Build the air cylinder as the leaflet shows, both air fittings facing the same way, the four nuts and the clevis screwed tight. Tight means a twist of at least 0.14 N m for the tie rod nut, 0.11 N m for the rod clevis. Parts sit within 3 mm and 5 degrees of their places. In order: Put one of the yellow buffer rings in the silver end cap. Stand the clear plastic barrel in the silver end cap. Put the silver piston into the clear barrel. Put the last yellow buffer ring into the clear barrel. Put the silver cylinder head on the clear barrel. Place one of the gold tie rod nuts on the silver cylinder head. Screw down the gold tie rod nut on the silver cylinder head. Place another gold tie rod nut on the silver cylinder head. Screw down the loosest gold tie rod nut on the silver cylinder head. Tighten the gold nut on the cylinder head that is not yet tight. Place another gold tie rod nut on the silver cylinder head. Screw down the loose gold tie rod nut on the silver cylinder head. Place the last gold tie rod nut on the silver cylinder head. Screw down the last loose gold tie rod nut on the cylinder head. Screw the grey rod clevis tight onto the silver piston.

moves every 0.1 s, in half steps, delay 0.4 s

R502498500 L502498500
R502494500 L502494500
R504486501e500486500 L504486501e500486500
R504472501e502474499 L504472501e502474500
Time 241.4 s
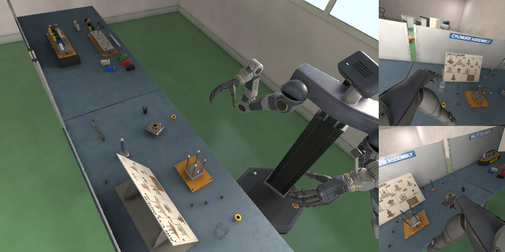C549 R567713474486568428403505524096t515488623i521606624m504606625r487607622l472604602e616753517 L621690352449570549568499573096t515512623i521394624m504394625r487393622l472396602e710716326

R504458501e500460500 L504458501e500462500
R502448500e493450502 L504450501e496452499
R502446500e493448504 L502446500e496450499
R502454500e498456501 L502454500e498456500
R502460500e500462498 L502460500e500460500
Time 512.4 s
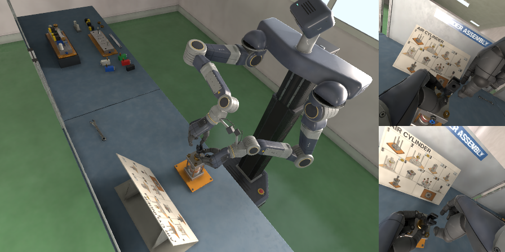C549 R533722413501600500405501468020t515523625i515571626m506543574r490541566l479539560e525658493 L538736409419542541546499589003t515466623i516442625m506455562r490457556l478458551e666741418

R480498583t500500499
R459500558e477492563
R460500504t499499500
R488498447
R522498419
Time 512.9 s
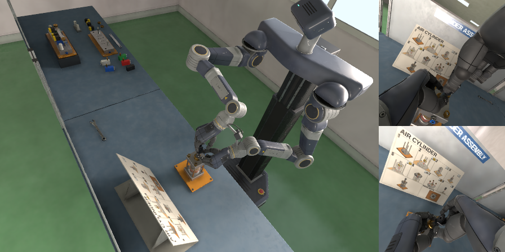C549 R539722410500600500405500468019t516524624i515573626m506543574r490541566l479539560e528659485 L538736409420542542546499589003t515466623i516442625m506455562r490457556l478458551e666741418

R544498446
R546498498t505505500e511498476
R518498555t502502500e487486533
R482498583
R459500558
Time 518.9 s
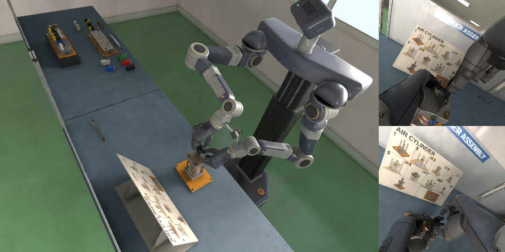C549 R537722409501600500405501468019t515523625i515571625m506543574r490541566l479539560e527658487 L538736409420542542546499589003t516466624i516442625m506455562r490457556l478458551e666741418

Lt500503500i499497500
Lt500504500i499497500
Lt500505500i499495500m500500502r500500503l500500502
Lt500503500m500501507r500502506l500501503
Lm500501505r500501504l501503504
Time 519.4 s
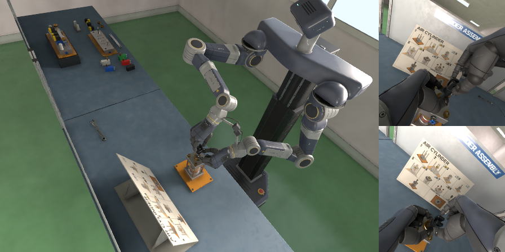C549 R536722409500600500420500440019t515523625i515571625m506543574r490541566l479539560e524658496 L538736409419542542546499589006t516468624i516439626m506455563r490457556l478458551e666741418

Lm500501507r500502505l501502505
Rt500505500i500495500 Lt499496501i500505500m500500507r500502505l501501506
R502500500500502500500t500506500
R502500500500504500500t500506500i500494500 L504498502t500496500i501506500
R502500502500506500500t500506500i500494500 Lt500494500i501506500r500500501
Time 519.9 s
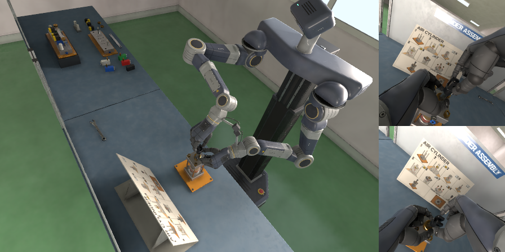C549 R536722409500600500420500441019t515523625i515571625m506543574r490541566l479539560e524658496 L538736409420542542546499589013t516473624i515434626m507456568r490458561l478460555e666741418

R502500502500508500500t500505500i500494500 L502498502t500494500i501506500
R502498500500508500500t500500499i501494500 L502498502i500501500
R502498500500506500500t500503499i500498499 Lt501487495i502515494m500500498r500500499l500500499
R502500500500506500500t502517495i503485495m500500499r500500498l500501499 Lt503473488i505529486m500500497r500500497l500500497
R502500502500510500500t504532488i505473488m500500497r500500497l501500497 Lt505463480i508538478
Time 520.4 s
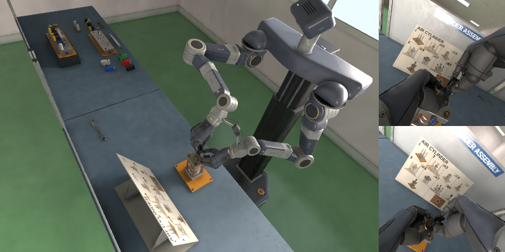C549 R537723409500600500418500443009t515530625i515564626m507543574r490541566l479539560e524659495 L538736409419542542546499589005t515468625i516439626m507456574r490460566l479461560e666741418

R502498502500520500500t506540480i507465481 Lm500500497r500500497l501500497
R502496502500530500500t506538481m500500497r500500497l501501497e509498472 Li507538478m500500497r500500497l501499498
R502496500500536500500i507466481m500500497r500500497l501501497 Li508538478m500500497l501499498
R502496500500538500500m500500497 Lt506465482m500500497r500500497l500500498
R502496502500536500500m500500497r500500497l500500498 Lm500500497l500500498
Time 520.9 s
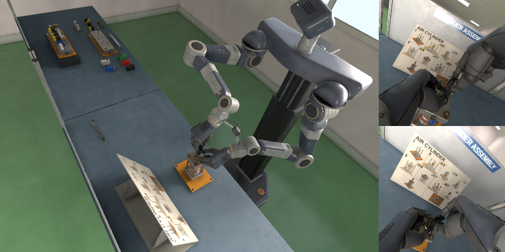C549 R537723409500600500413500451004t514533624i516560625m507544572r490541564l479539558e525659493 L538736409420542542546499589001t515465624i516441626m507456572r490460563l479461557e666741418

R500496502500536500500e515500467 Lm500500497r500499497l500500498
R500496502500536500500t511537481m500500497r500500497l500500498
R502496502502534500500 Lm500500497r500499498l500499498
R502496502502522500500
Rt513537481m500500497r500501498l500501499
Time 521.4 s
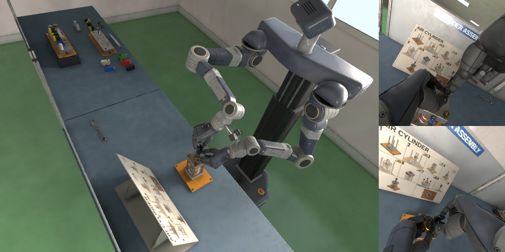C549 R537723409500600500402500482003t511534624i517559625m507544568r490541560l479540554e528660485 L538736409420542542546499589001t514464624i516441626m507456567r490460560l479460554e666740418

R502496502500502500500 Lm500499498r500499499l500499499
hold
Rt512537481m500501499r499501499l500501499
Lt507466482r499499499
hold
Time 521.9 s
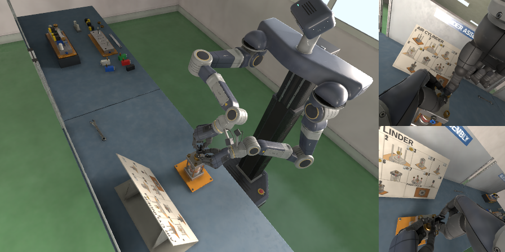C549 R537723409500600500400500502003t511534624i517559625m507544564r490541557l479540552e531661479 L538736409420542542546499589001t514464624i516441626m507456564r490459557l478459552e666741418

hold
Rt513537481i506467482r500501499
R500494502
R502492502
hold
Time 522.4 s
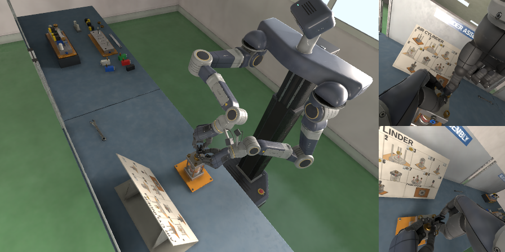C549 R537723409500600500400500502003t512534624i517559625m507545562r490542556l478542551e531661478 L538736409420542542546499589002t514464623i516441626m507455562r490458556l478458551e666741418

hold
hold
Rt507520493i503482493 Lt504482493i504521491
R502492502t499500500i500499500 L502504502t500501500i500501500
Rt500499500i500501500 Lt500501500i499498500
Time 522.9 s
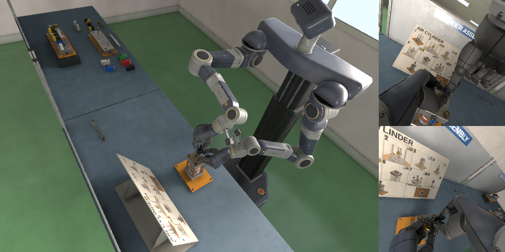C549 R537723409500600500400500502003t513534624i516560625m507545562r490543556l478542551e531661479 L538736409420542542546499589001t514464623i516441626m507455562r490458556l478458551e666741417

R500488500t500498500i499502500 L506500498t499502500i499497500
R500462502t501497499i500502499 L535492483498498500500t499503500i499497500
R497440512498500500500t502493499i500506499m500499503r500499502l500499501e495464518 L568482465t500507500i499493499m500500502r500501502l500501501
R482448541492496500500t502488500i499512500m500499507r500498506l501497503 L582476453498496498500t501511500i499490499m500503504r501503503l501502505
R465468571486490499500t502490500i499510500m500499509r500499504l500499504 L580472447496496494500m500501505r500501506l500501503
R452482590482488499500t501495500r500499503l500499503e460492630 L572468443495496488500t501506501i500496500m499502508r500501504l501501505
